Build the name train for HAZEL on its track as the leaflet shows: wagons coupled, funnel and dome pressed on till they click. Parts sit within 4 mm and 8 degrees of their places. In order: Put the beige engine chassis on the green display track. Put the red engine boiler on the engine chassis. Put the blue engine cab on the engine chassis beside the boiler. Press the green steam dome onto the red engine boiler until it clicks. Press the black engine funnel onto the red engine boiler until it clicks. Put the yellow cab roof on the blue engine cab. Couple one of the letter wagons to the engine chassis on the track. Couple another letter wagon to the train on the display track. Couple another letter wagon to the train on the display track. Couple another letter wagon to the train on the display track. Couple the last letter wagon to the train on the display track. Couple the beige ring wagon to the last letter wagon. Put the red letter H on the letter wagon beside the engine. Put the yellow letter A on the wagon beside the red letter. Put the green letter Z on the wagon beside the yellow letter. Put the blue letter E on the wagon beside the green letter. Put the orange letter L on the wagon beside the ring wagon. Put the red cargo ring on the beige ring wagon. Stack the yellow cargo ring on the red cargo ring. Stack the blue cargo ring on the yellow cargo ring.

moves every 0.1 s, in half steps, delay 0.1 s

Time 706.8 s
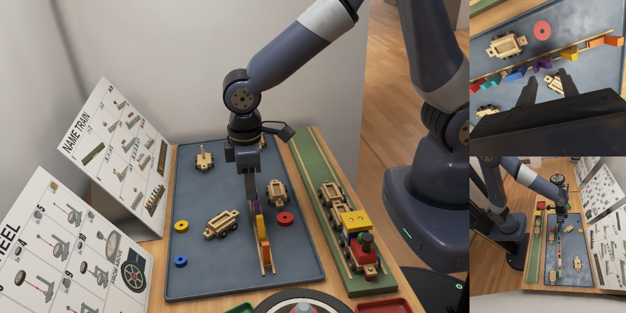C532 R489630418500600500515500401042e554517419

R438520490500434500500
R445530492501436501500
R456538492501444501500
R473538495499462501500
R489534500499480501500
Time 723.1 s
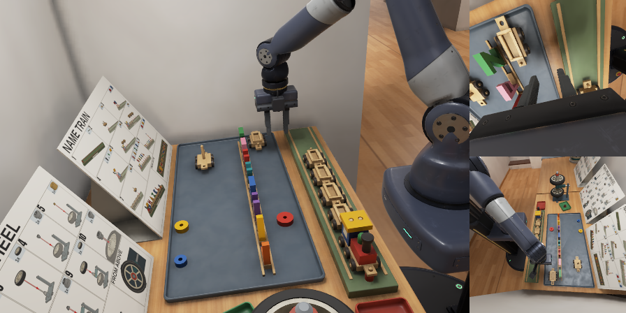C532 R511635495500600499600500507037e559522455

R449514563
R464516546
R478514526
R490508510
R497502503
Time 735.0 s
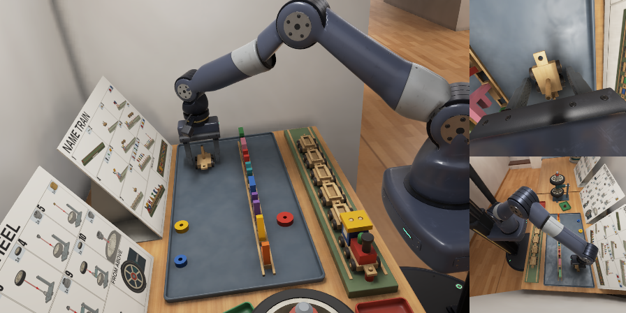C532 R461650484500600501400501493067e528550453

hold
R503498500499500501475
hold
hold
hold
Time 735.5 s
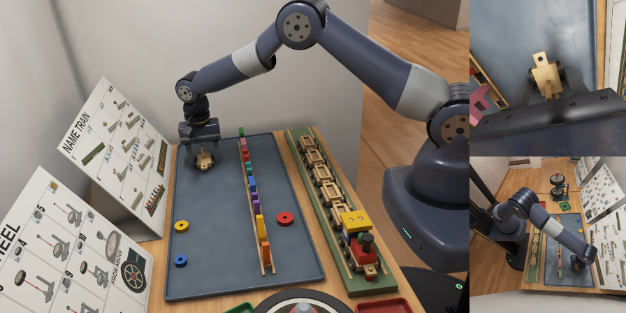C532 R461650484500600500400500493053e528550453

hold
hold
R501496499
R501478499
R503456500
R520432506
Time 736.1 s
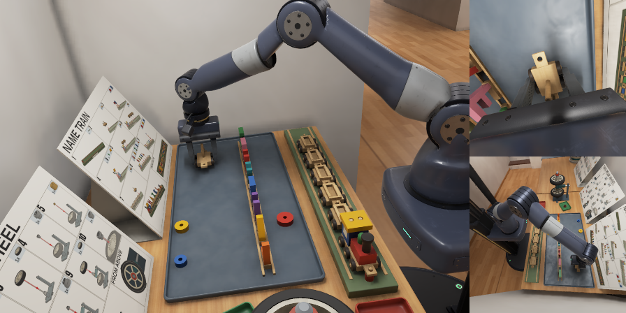C532 R461644484500600500400500493053e529547453

R541418516
R567426527
R587448533
R600468537
R607480539
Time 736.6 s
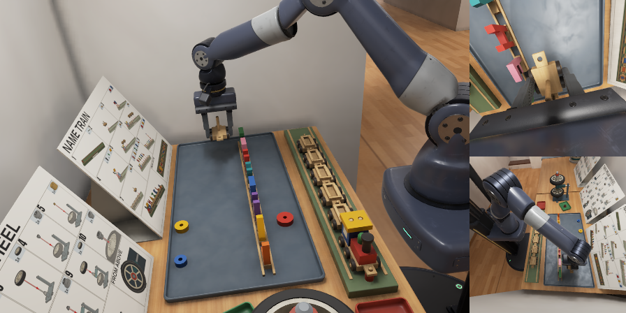C532 R479630491499600500400499493053e544531453

R607490539501500499500
R609498539
R607504536
R607510536
R608516535
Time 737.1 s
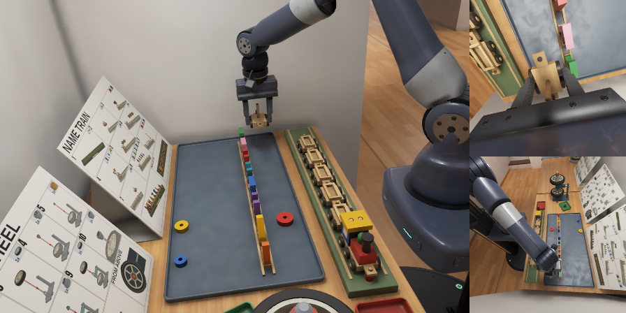C532 R508630501499600500400499493053e560522456

R607522531
R601530525
R592538518
R566538506
R537534495
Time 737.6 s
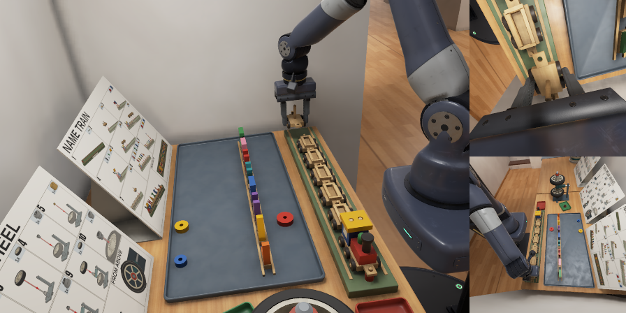C532 R533638507499600500400499493053e569519460

R516522493
R504508496
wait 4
R499500499
hold
hold
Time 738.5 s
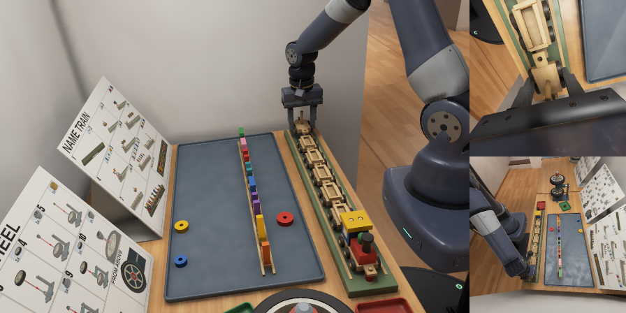C532 R534641506500600500400500493053e569520461

R500498500
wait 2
R499502499
R499504499
R499506499
R500506500
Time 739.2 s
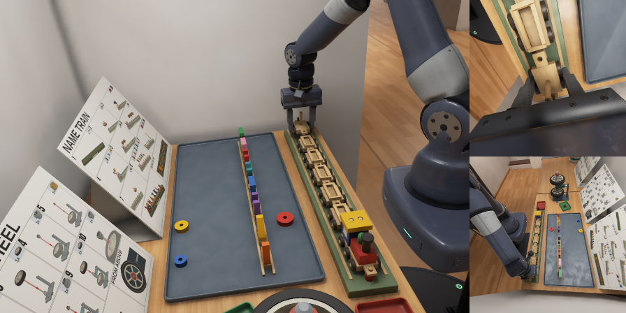C532 R534642506500600500400500493053e568520461

R501508499
R501508499
R501510499
R500508500
R500508500
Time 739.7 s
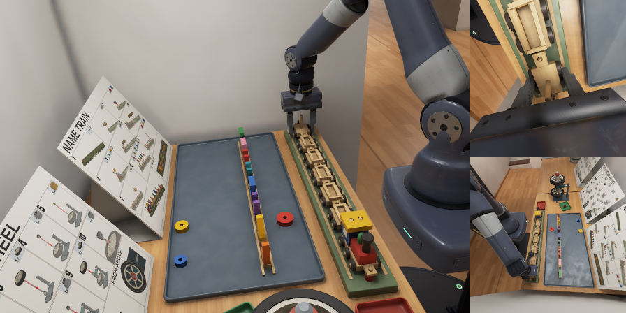C532 R534645506500600500400500493053e567521462

R500508500
hold
hold
R501500499
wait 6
R501500499500500500510
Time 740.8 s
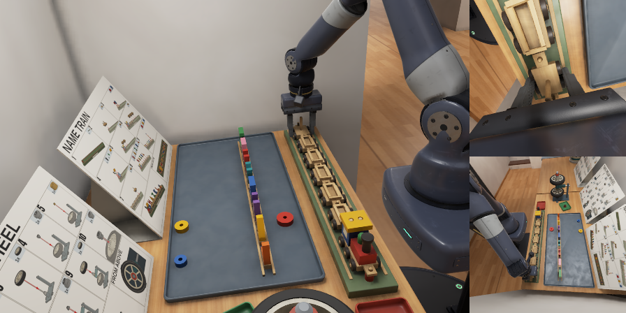C532 R534646506500600500400500493053e567522463

hold
hold
R500500500
R500492500
R500470500
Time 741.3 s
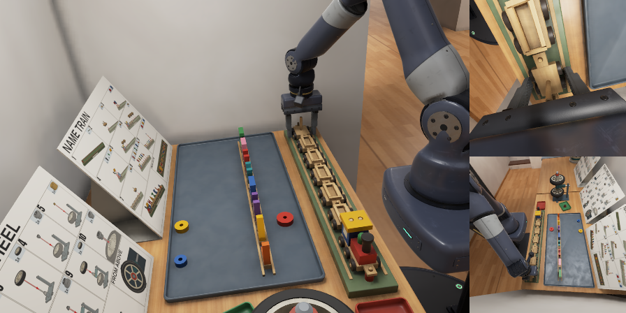C532 R534646506500600500400500493063e567522463

R501442499
R501414499
R490406490500500500465
R467416468
R442438448
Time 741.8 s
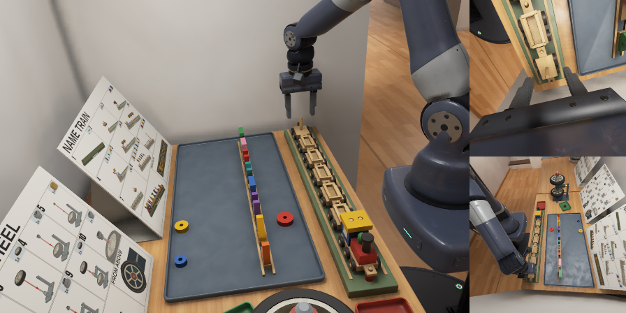C532 R531625503499600500400499493049e574514452

R425464433
R420486428
R418500426
R418508426
R418516429
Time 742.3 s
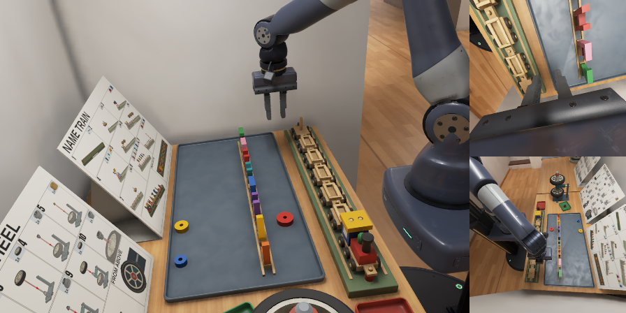C532 R510621484500600501400500493028e566514444

R422524430499498501500
R429536438
R442542448
R464540468
R483530485
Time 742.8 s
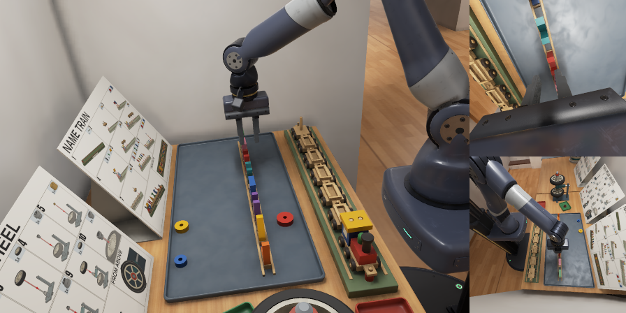C532 R493631470500600500400501492028e554520442

R496514496
hold
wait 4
R501498501
hold
hold
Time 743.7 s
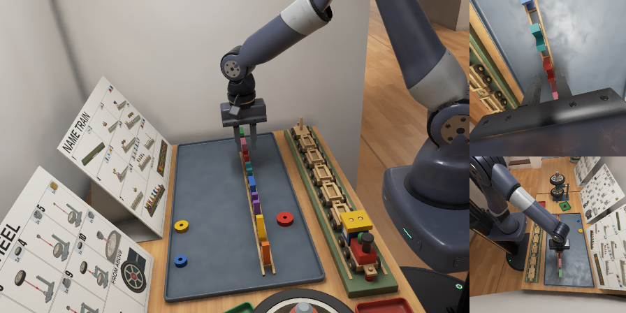C532 R492632469500600500400500492028e553521442

R499514501
R496528501
R497540500
R500546500
R503540500
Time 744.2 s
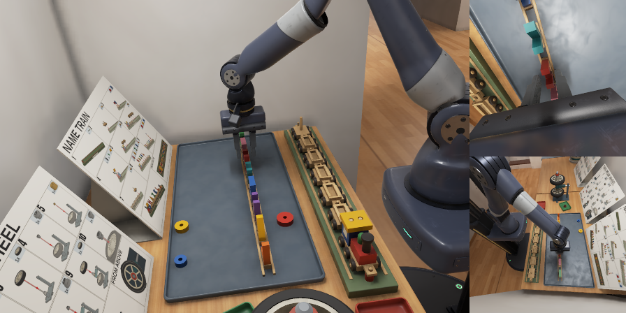C532 R491641470500600500400500492028e548524444

R503526500
hold
R500502500
R500500500500502500479
hold
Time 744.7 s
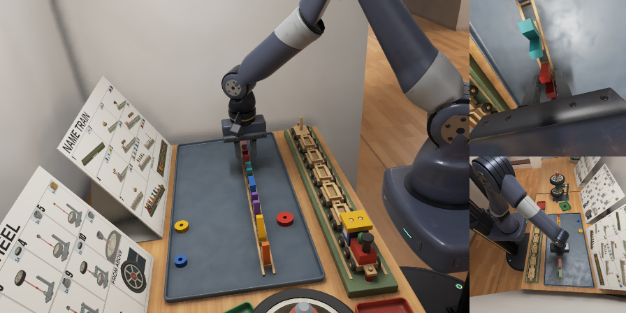C532 R491644470500600500400500493020e546526445

hold
hold
R503494500
R503476500
R501454499
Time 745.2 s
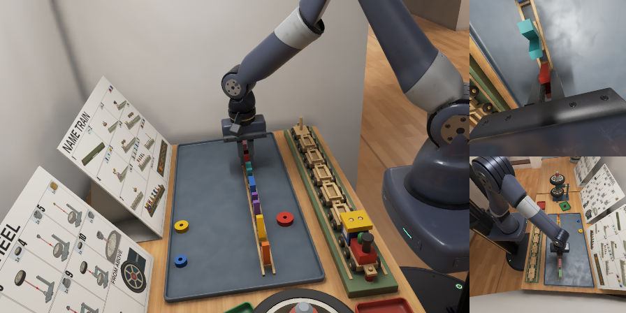C532 R492642470500600500400500493012e547525444

R501426499
R506408494
R523410472
R542428449
R557456429
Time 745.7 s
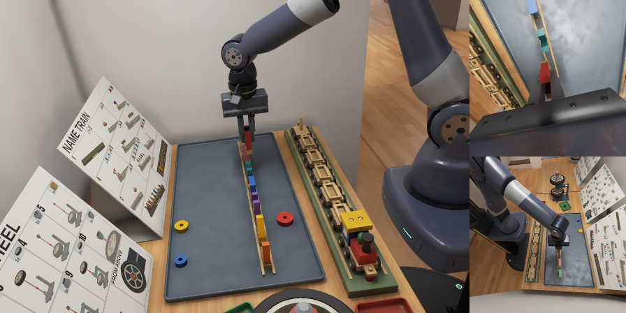C532 R497620462500600501400500493012e561515437

R565480421
R567494417
R568502415
R568510415
R570516417
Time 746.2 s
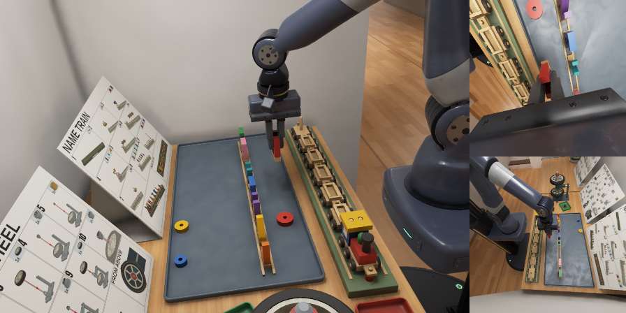C532 R514620442500600501400500493012e578508426

R568518418
R565520418
R564524419497502500500
R564526419
R561526422
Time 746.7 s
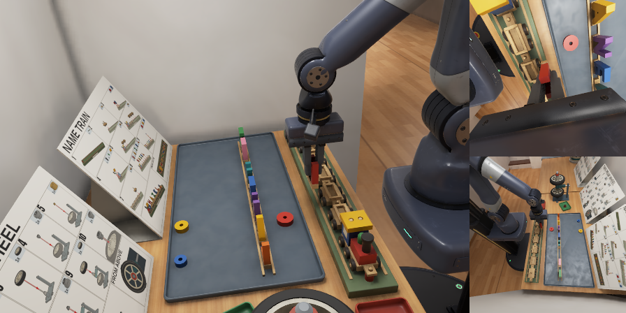C532 R532626419500600501400500494012e590506421

R555524430
R542520449
R526516467
R512508483
hold
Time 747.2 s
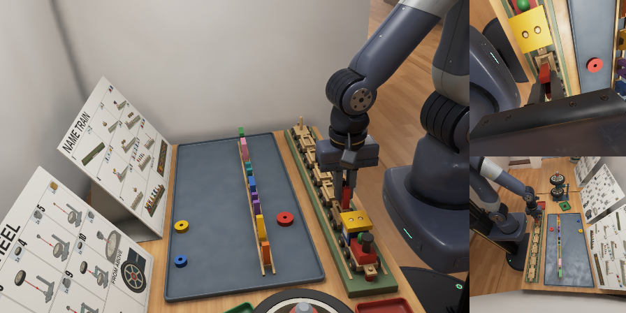C532 R541631407500600500400500494012e592505419

R500500500
hold
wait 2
R499500501
hold
hold
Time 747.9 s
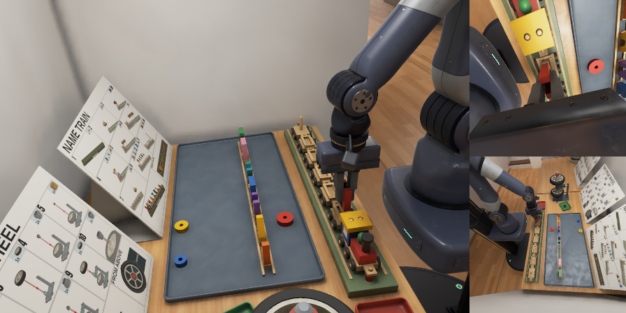C532 R541631407500600500400500494012e592505419

hold
R499500501
R499504501500502500500
R499508501
R500508500
R500508500
R501508501
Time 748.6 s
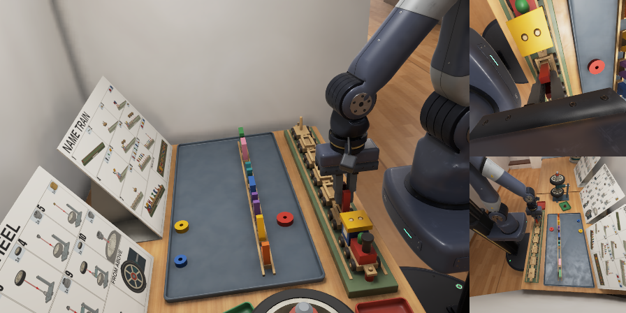C532 R541633407500600500400500495012e589506418

R501510501
R500510500
R500506500
hold
R501500501
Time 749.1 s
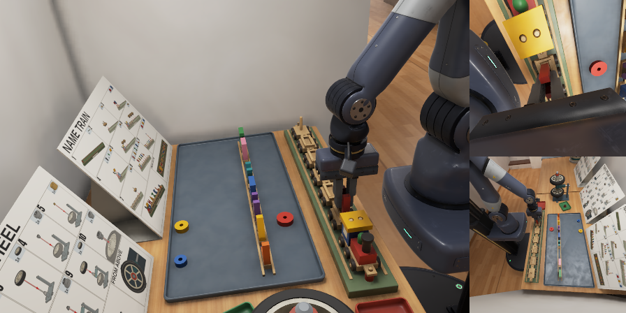C532 R541635407500600500400500495012e587506418

hold
hold
R499500501500500500511
hold
hold
R501500501
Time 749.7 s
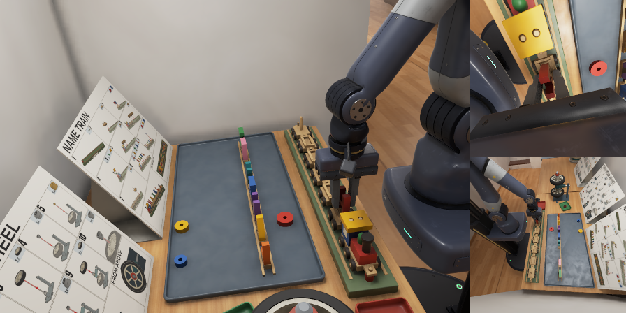C532 R541635407500600500400500494023e587506418

R501490501
R501470501
R500444500
R499420501
R476434498500500500505
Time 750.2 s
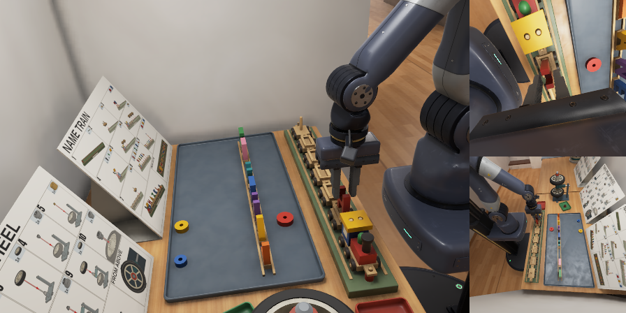C532 R541624407500600500400500494023e599505421

R438476496500498500500
R408512494500496497500
R400526494501496499500
R401528492500496500500
R404530492499494501500
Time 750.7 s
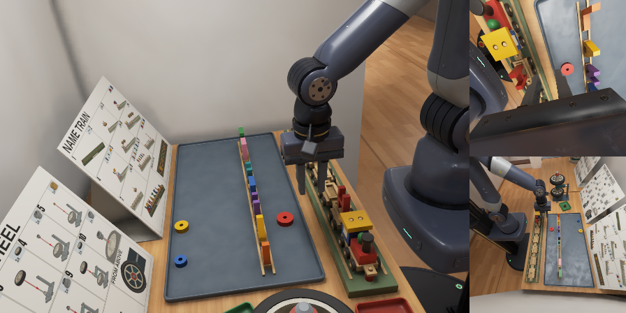C532 R516625405501600500400501491028e578508417

R408530494
R414528494501496501500
R431524494501496501500
R452518496
R473512498
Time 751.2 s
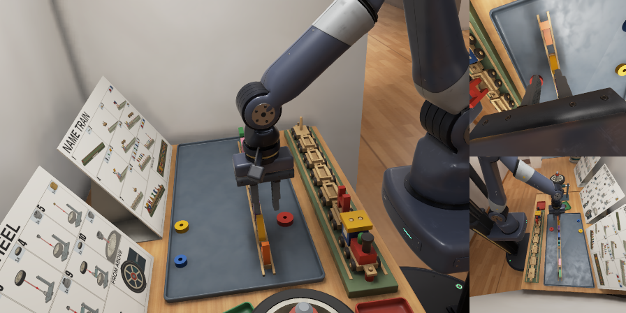C532 R497632404501600501401501488028e559515414

R489504500
hold
hold
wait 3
R503498503
hold
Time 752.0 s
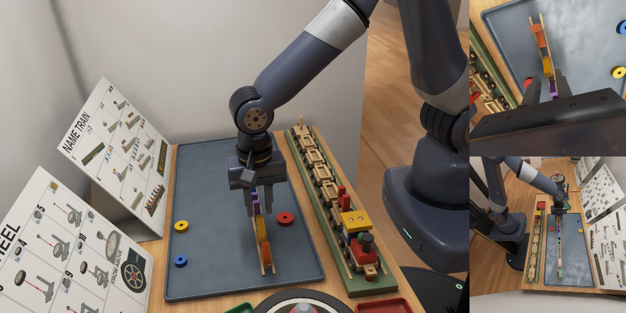C532 R497632404500600501401500488028e558516414

hold
R503500500
hold
R501500501
R500510503500502500500
R499524501500504500500
R499534501
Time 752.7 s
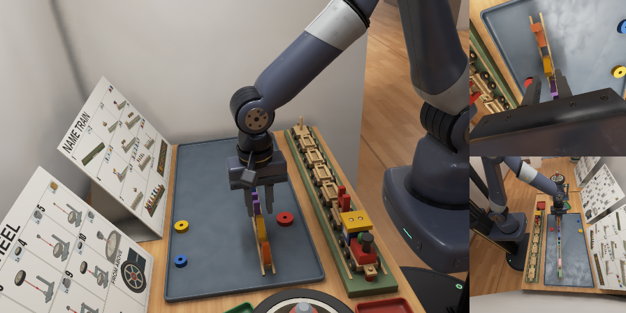C532 R497634404500600501401500489028e556516413

R501540501
R501532501
R501522501
hold
R501502501
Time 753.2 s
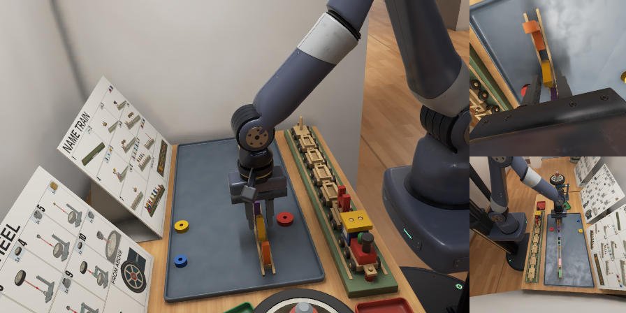C532 R497642404500600501401500490028e551519413

hold
R500500500499502501478
hold
R501498501500500500500
hold
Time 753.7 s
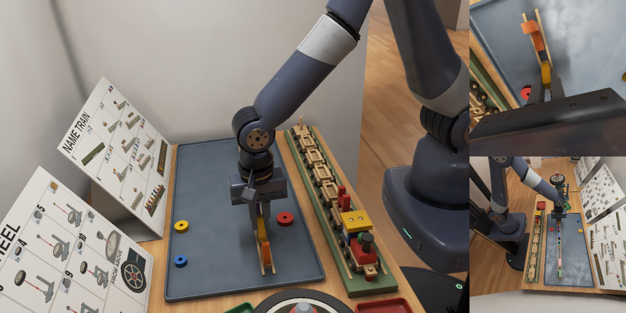C532 R497642404500600500400500490013e551519413

hold
hold
R501488501
R501464501
R506436503
R514410506
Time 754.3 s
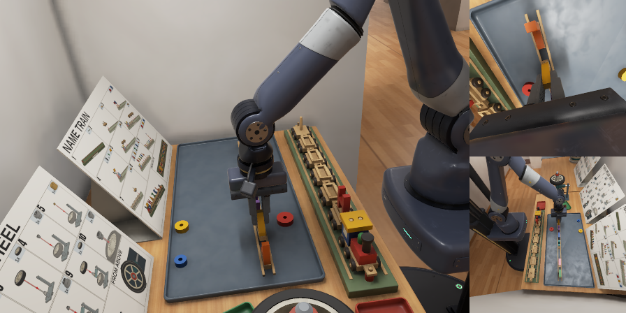C532 R497635404500600500400500490013e556516414

R532404516
R557418531
R578448544499502499500
R592478550
R597506552501502499500
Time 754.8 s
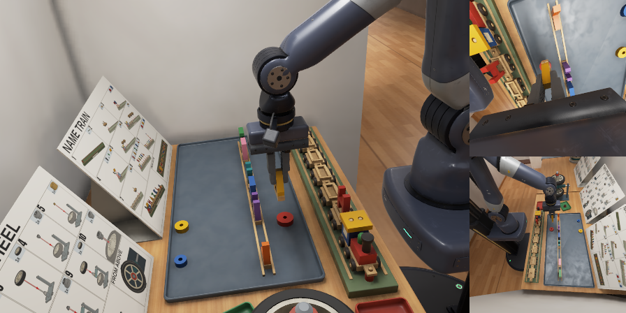C532 R513618413500600499400500491013e580507419

R598524553
R592534550
R584540547
R570540538501502499500
R548530526
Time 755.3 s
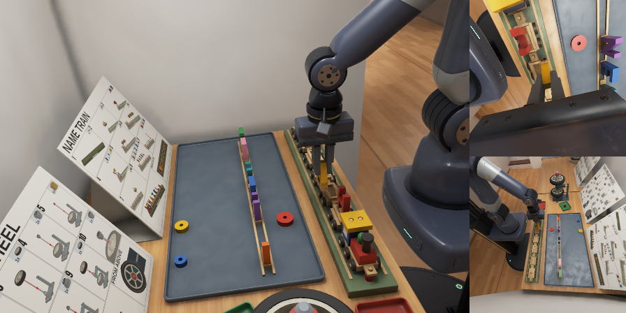C532 R536627425500600500400500492013e593505421

R527518516
R511508506500500500500
hold
hold
hold
hold
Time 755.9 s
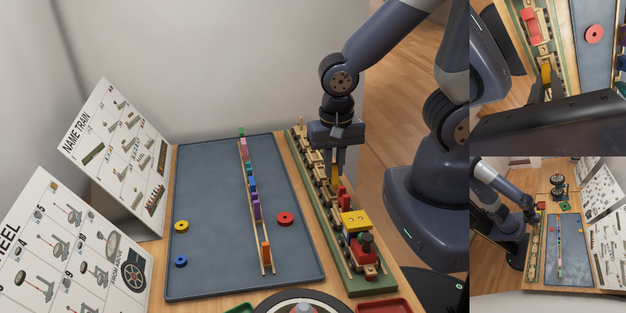C532 R540629427500600500400500493013e594505421

hold
R499500501
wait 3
R500502500
R500504500
R500508500500502500500
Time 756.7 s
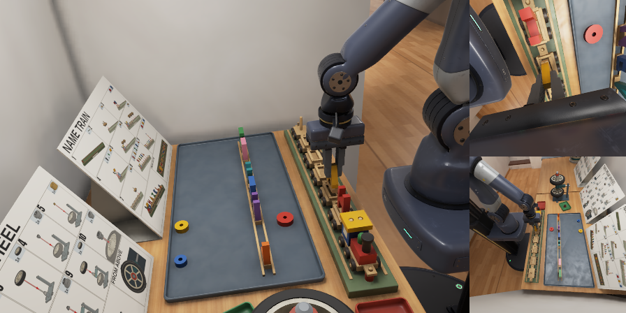C532 R540630427500600500400500493013e593505422

R499508501
R499508501
R500510500
R500510500
R500508500
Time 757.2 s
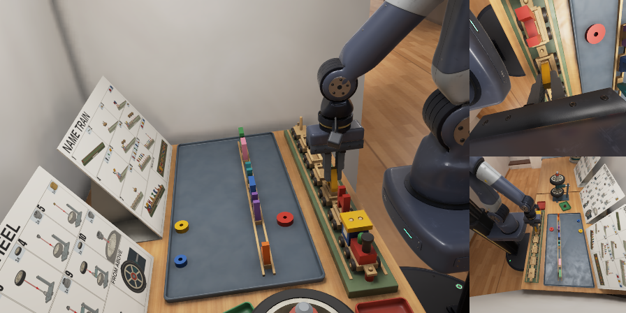C532 R540632427500600500400500493013e590506422

R500506500
hold
hold
R501500501500500500510
hold
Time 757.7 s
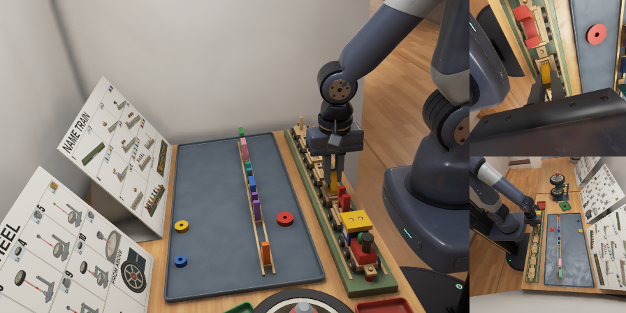C532 R540633427500600500400500493018e589506422

hold
hold
R500496500
R500480500
R499460501
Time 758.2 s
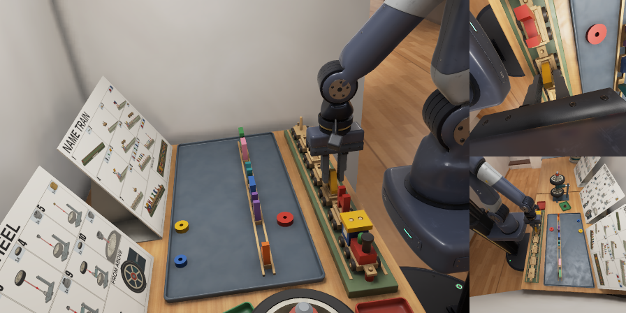C532 R540631427500600500400500493023e591505422

R494438508
R487428521500500500505
R469450549
R453482575
R444500587
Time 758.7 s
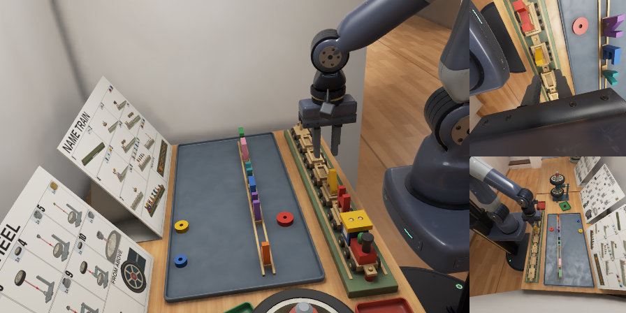C532 R533618436500600500400500493028e596505422

R442504589
R443504588
R443506588
R443508588503498500500
R444510587
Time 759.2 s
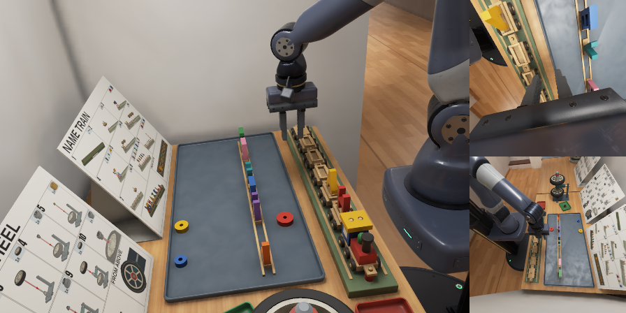C532 R518620460500600500400500493028e578508431

R443510588
R443512588
R443514588
R444516587
R446518585
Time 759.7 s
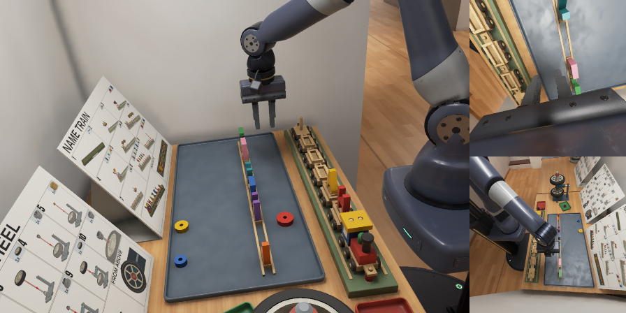C532 R503623483500600500400500492028e561517445

R446522582500498500500
R450526575
R458530566
R472530546
R485528525
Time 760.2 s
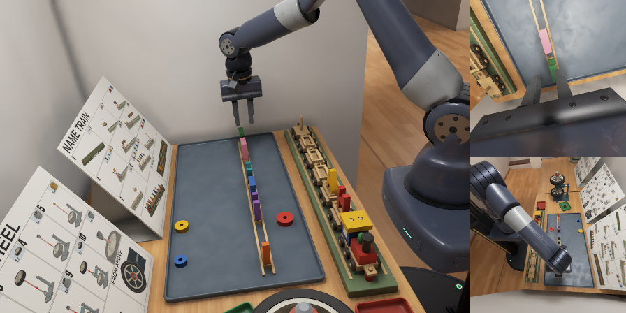C532 R491631502501600499400501492028e549530458

R494516508
hold
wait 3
R501498499
R503498497
hold
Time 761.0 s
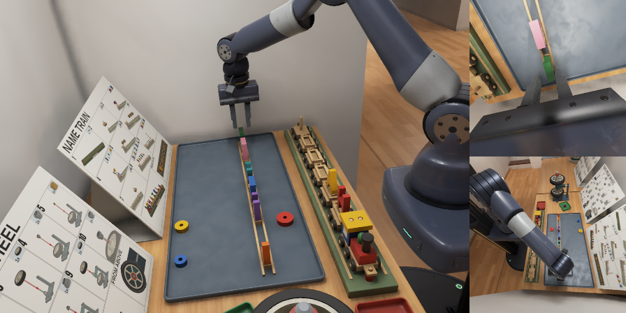C532 R490633503500600500400500492028e548531459

hold
R501498499
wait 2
R497510497
R494522494500502500500
R496534496
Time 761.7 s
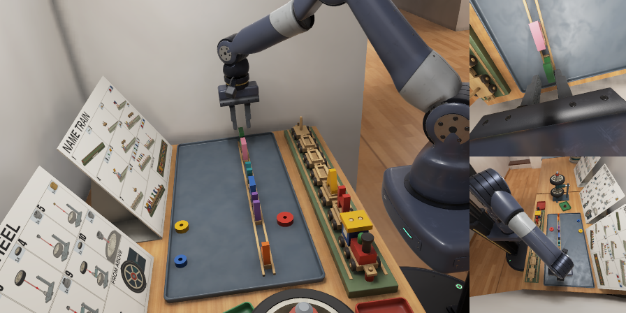C532 R489636502501600500400501492028e547532459

R499540499
R500534500
R503522500
R503510500
hold
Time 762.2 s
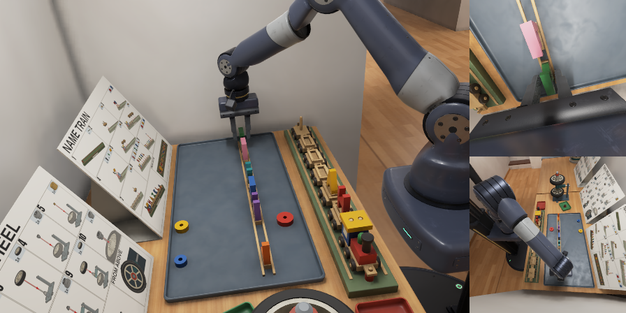C532 R489643502501600500400501493028e545535461

hold
R501498499501500501478
hold
hold
hold
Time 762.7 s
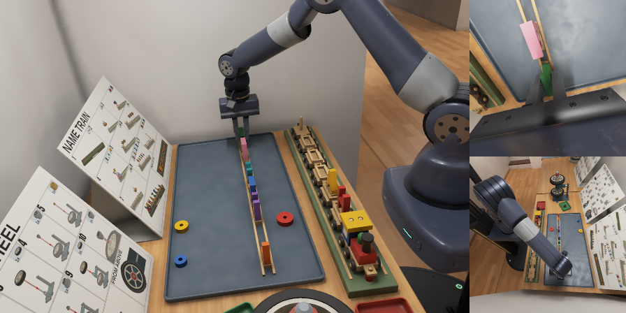C532 R489643502500600501400500492014e545535461

hold
hold
R500494500
R501478499
R501456499
R501430499
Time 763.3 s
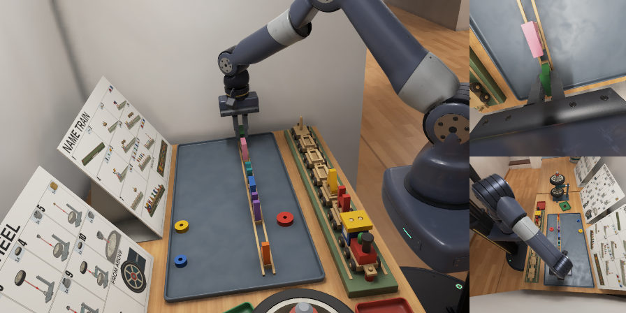C532 R489636502500600501400500493013e546533460

R506412494
R520412478
R538424458
R554452440
R565474429499502499500
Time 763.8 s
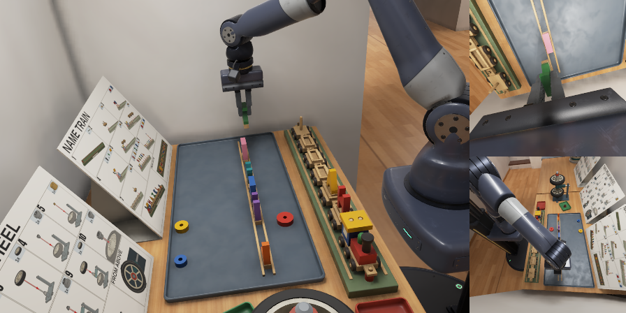C532 R496618494500600501400500492013e558521450

R571492424
R571502421
R568510424
R569514425
R568518424
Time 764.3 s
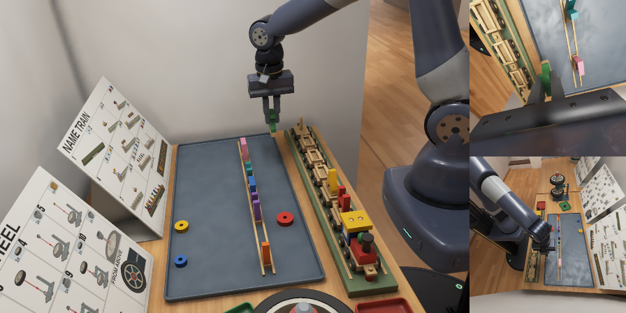C532 R514619473500600501400500493013e573511437

R567522425
R568524424500502500500
R567524428
R561526433
R555526439497500500500
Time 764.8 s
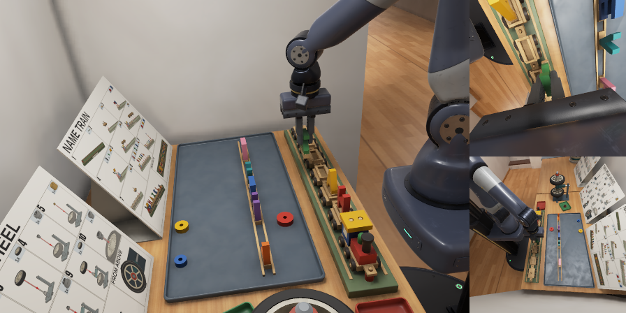C532 R534627452500600501400500494013e585506428

R542522454
R527514471
R512508486
R503502494
hold
